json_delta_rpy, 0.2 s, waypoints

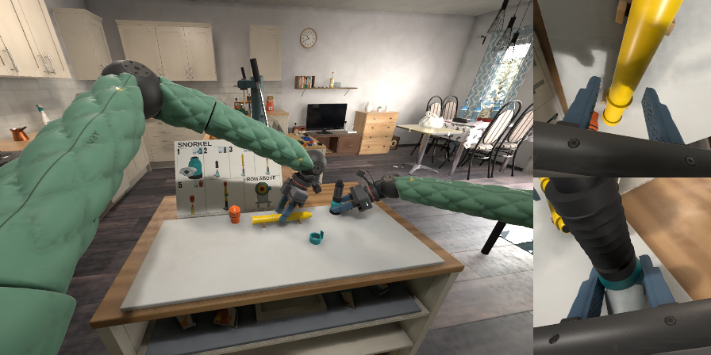R 866 -71 40, -5 86 -50, 100 6 0, 39. L 746 119 53, -18 44 -88, -92 -39 0, 47. Camera 155 22 465, 88 22 -41, 24 -97 0

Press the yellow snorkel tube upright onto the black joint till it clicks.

{"right": {"position": {"x": -0.8, "y": 0.0, "z": -0.3}, "grip": 0.00}, "left": {"position": {"x": -4.6, "y": 7.3, "z": -16.3}, "rotation": {"roll": 0.0, "pitch": -0.1, "yaw": 0.0}}}
